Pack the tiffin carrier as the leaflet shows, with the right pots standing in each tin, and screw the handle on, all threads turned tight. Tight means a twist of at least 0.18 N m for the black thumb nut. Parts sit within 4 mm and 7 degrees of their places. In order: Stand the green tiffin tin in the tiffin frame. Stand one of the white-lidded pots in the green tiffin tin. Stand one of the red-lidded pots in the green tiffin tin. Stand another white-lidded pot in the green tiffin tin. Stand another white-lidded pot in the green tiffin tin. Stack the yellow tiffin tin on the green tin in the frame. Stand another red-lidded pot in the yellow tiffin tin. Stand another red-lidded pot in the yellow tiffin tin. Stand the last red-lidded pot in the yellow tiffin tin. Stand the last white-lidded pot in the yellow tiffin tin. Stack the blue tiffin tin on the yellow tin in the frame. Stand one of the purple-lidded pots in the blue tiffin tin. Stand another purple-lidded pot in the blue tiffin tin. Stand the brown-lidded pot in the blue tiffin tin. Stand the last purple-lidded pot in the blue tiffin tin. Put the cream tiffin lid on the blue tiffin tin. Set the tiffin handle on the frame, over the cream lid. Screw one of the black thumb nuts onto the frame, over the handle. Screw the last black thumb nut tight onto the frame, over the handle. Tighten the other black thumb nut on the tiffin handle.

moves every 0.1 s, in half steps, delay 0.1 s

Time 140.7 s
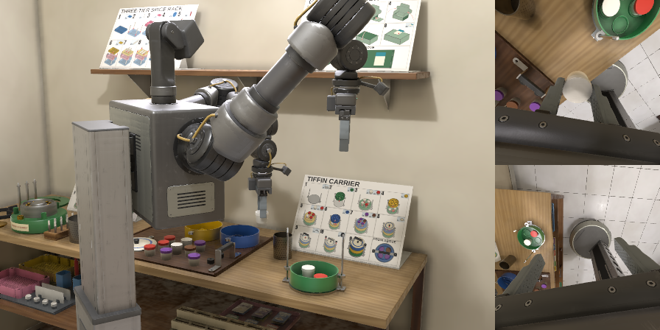C510 R558546584500600500480500402110e543473522 L514618685500600500511500401041e479524731

L590458441500498500500
L590460441
L592472438
L587492442500498498500
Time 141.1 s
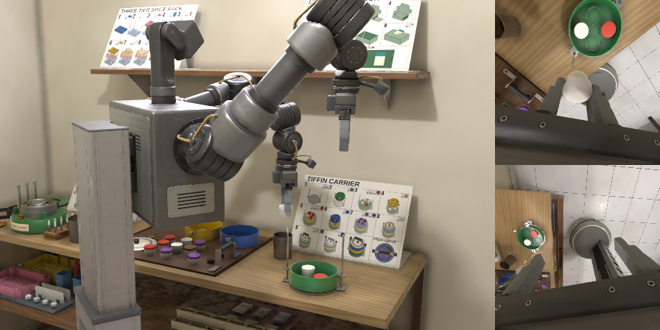C510 R558546584500600500480500402110e543473522 L532610672499600500512500401041e492519716

L561540456e547526439
L534584477
L511612495
L501620504
